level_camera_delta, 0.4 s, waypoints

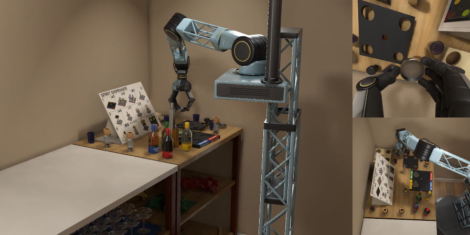R 37 719 3143, -1 100 1, -95 -1 31, 59, tips 0 -39 175, 30 32 177, 0 43 178, -30 30 177. Base. Camera 827, 0 24 97, 100 -1 0

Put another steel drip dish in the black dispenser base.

R560493345499496500485t500518495i500493498m500481497r500495499
